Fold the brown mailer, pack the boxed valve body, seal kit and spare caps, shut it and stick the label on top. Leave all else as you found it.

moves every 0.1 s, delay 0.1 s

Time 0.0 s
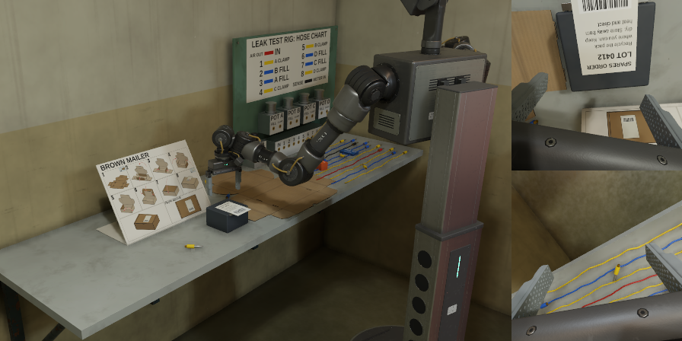C520 R663676860500600500415500448110e717581847 L472701739500600500415500447110e537666704

hold
L499499500500501501500
L495497501499504503500
L489494504497508508500
L483489508495514514500
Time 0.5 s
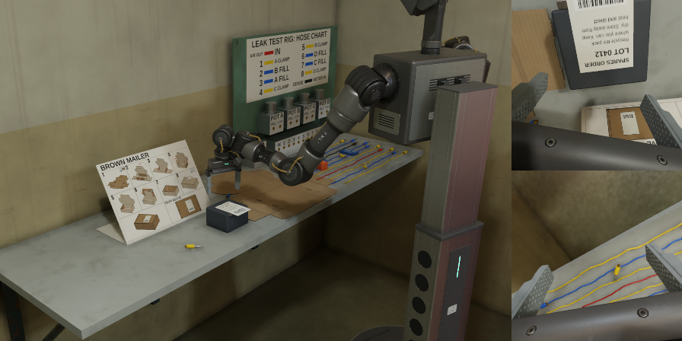C520 R663676860500600500415500448110e717581847 L470701739497600499413496451110e536666703

L479483514493520518500
L478478522492526522500e494498492
L480475533492532525500e495498490
L489474544492538526500e493497488
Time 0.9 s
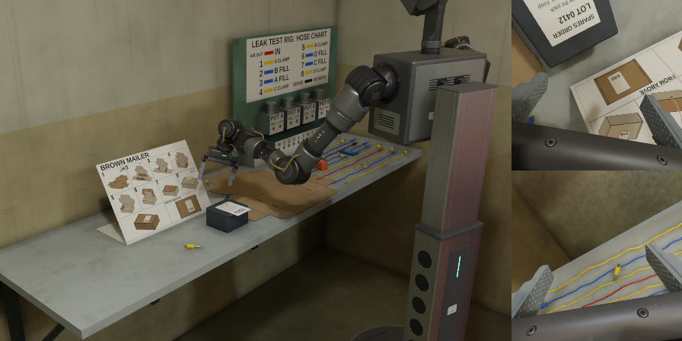C520 R663676860500600500415500448110e717581847 L461693747466594494407466484110e534665700

L502476555493543525500
L517482560493546523500e490495485
L527488556491548520500e486491484
L531495544488548516500e483487485
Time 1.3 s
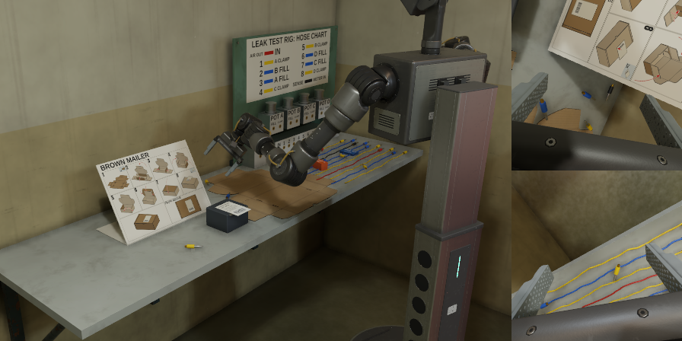C520 R663676861500600500415500448110e717581847 L464684771437576516435438544110e530663695

L531502529485545513500e481485486
L532511516483542510500e481484486
L534518503482539506500e483484487
L533523492481534503500e484483488
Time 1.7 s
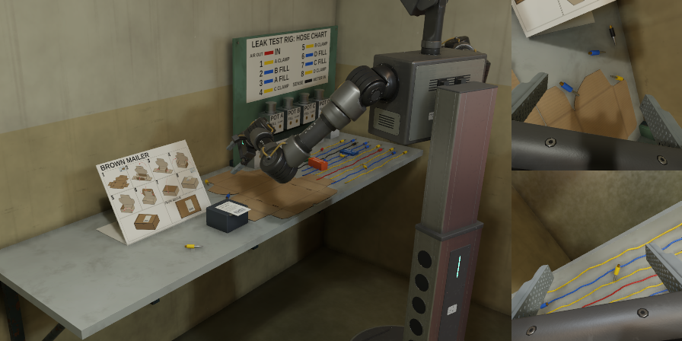C520 R663676860500600500415500448110e717582847 L478686782442572539490446584110e521656688

L530525482481530501500e486484489
L525523477483524499500e488486491
L519520475485519498500e490488493
L513515478488514498500e493490495
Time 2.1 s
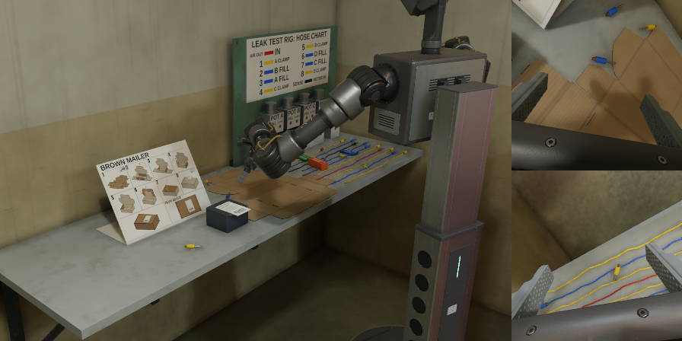C520 R663676860500600500415500448110e717581847 L490696774457581539528470591110e515649683

L507509485492508499500
L503504493496504499500
L501501498
hold
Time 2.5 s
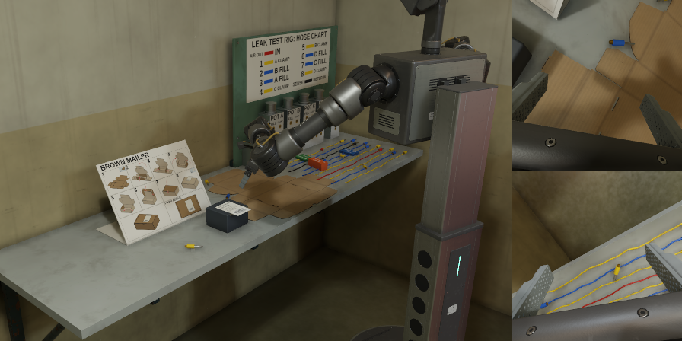C520 R663676860500600500415500448110e717581847 L493699768463586536538479590110e513647681

hold
L501500500
L504500504500501499500
L510501511500504498500e497497510
L518501519500507496500e495495515
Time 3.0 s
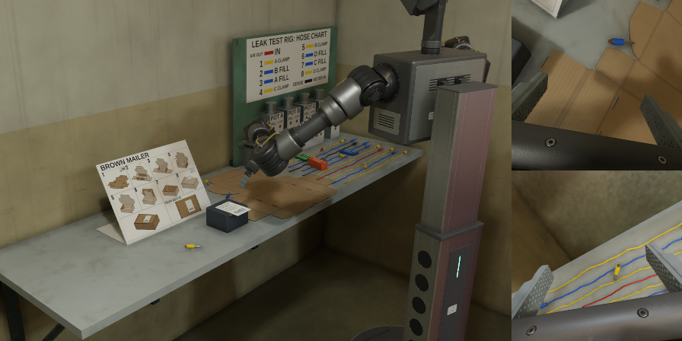C520 R663676860500600500415500448110e717581847 L494699769463586536538479590110e513647682

L525501525500509495500e496494521
L532501531500511494500e496492527
L536500533500513493500e495489531
L539498533499514493500e494485534
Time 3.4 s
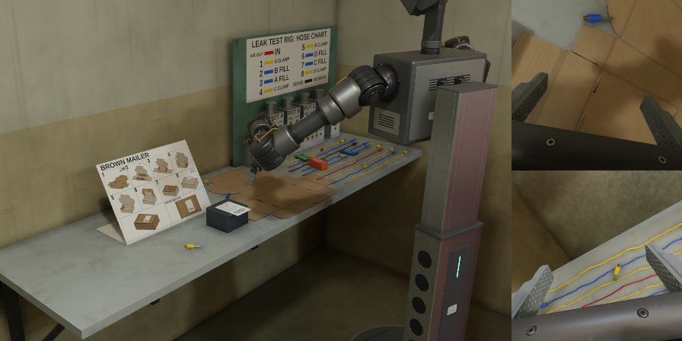C520 R663676860500600500415500448110e717581847 L504700779474588540548476584110e511644691

L541497532497516494500e493480539
L540496528496517494500e493476540
L536495523494516495500e494472539
L530493517493515497500e495468539
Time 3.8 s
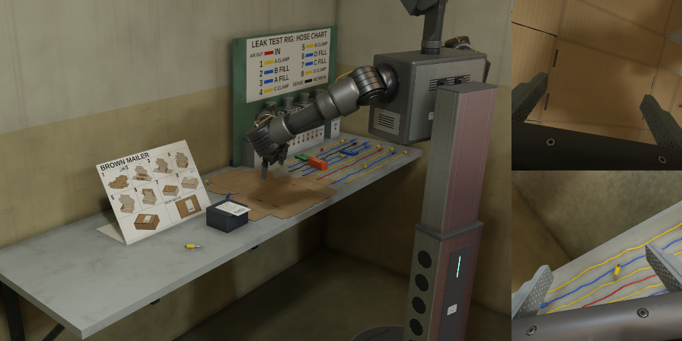C520 R663676860500600500415500448110e717582847 L521699793492591540564474572110e508636707

L523492512492515498500e496464538
L514492507491513500500e497462534
L505490503491510501500e499460531
L498489499490509502500e501460529
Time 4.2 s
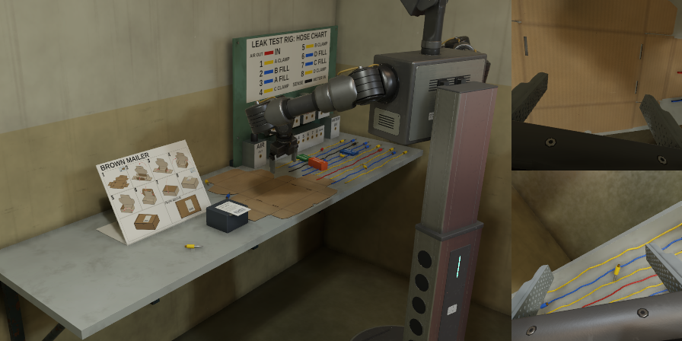C520 R663676861500600500415500448110e717581847 L531696799502595530577480560110e507621723

L491488497490507504500e502461525
L487487496492505504500e502464520
L485486495493503504500e502469514
L485488495494501504500e503473512
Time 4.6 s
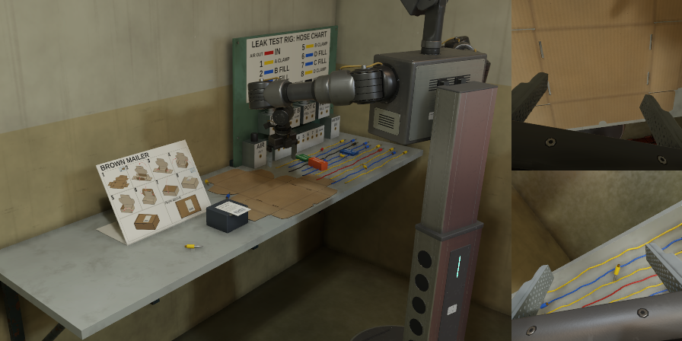C520 R663676861500600500415500448110e717581847 L528691798500599517584491553110e507605733

L486490496495501503500e503478510
L491493497496501502500e502487505
L495495498e501491503
Le500496500
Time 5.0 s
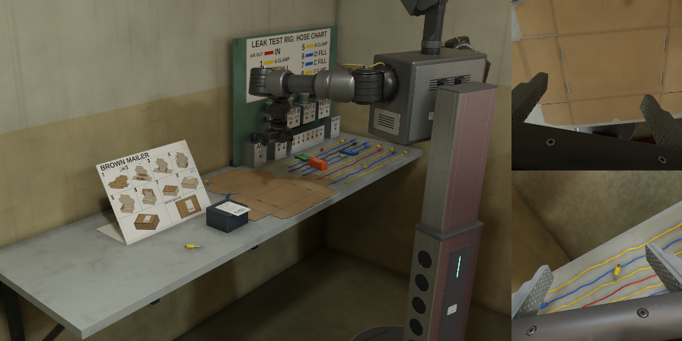C520 R663676860500600500415500448110e717582847 L523687796495599509585499552110e508596737

hold
hold
hold
R491502498501483500460 L500501500500500501460
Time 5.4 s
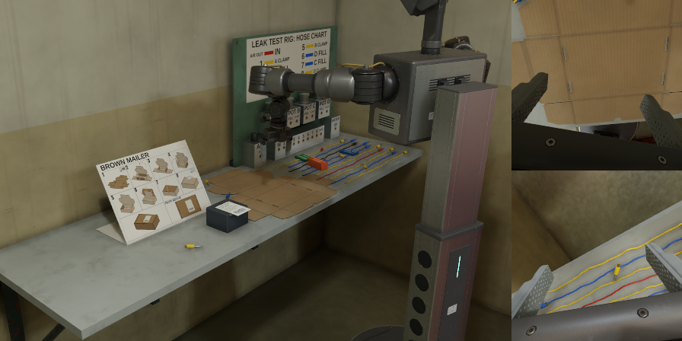C520 R663676860500600500415500448110e717581847 L522686796495599509585500552110e508595737

R481504497501465500460 L500501500500499501460
R477505496501459500460 L500501500500499501460
R476505496501458500460e479496503 L499500500500500500460
R477505497502458500460e477495502 L499500499500501500460
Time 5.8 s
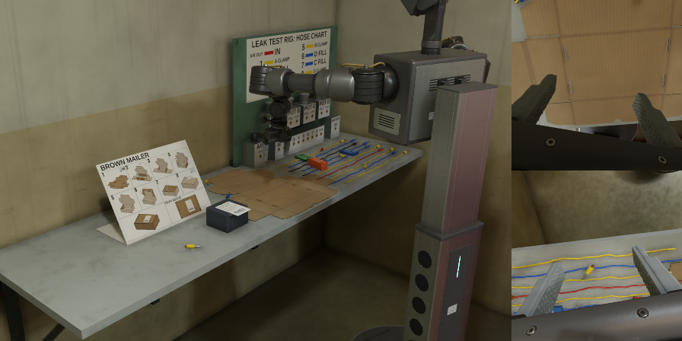C520 R656678859499600501449501414074e711582848 L522687796494599509585501553084e508595737

R478504497502458500460e476495501 L500500499500500500460
R478504496502458500460 L501500500500500500460
R478504496502459500460 L500499501500500500460
R478505496502459499467 L500499500500500500466
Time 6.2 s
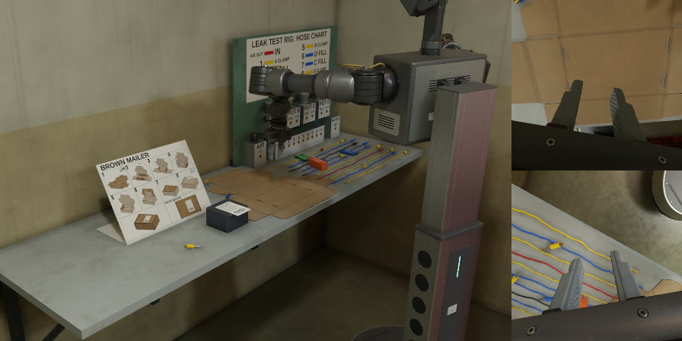C520 R646680858498600503510503401026e701580848 L522687796494599509585500553027e508595737

R478505497502459499500
R477505497502458499500e474495498
R478505496502458499500
R477504496503458499500
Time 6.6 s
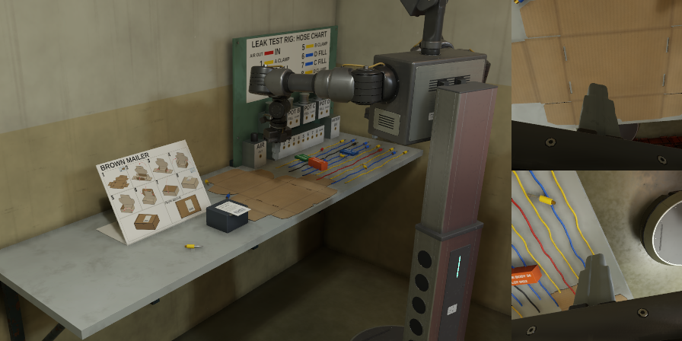C520 R636682856497600505567505426000e690579848 L522687796494599509585500553000e508595737

R478505496503459499500e478502497
R479505497503459498500e480504497
R478505497503458498500e478503496
R478504496503459498500e480504496
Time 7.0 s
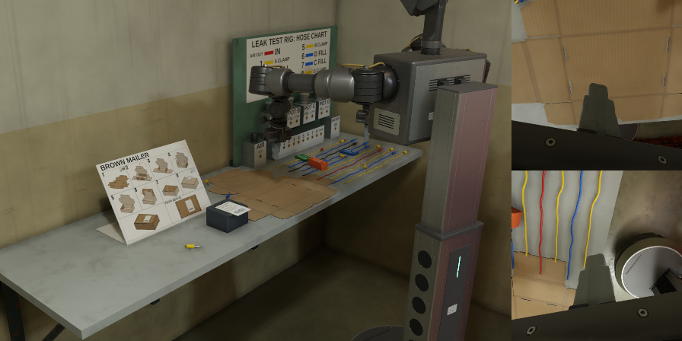C520 R626684855496600507598505479000e680579846 L522687796494599509585500553000e508595737

R477504496503459498500e481507496
R477505496503459498500
R479504497503461498500
R488502498502476498500e490502497
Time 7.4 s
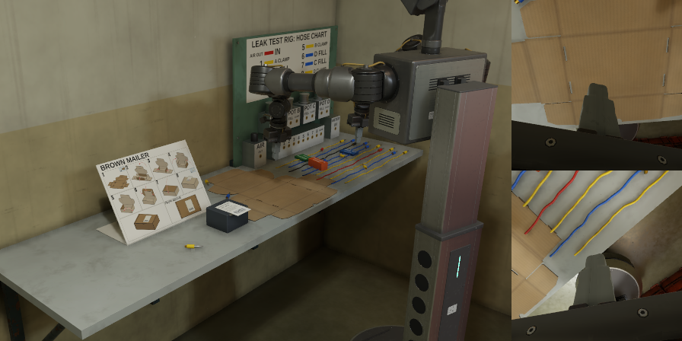C520 R616686853495600508592501540000e671581844 L522687796494599509585500553000e508594737

R496500499501492500500e497502499
Re500500500
hold
R501500500500500500500
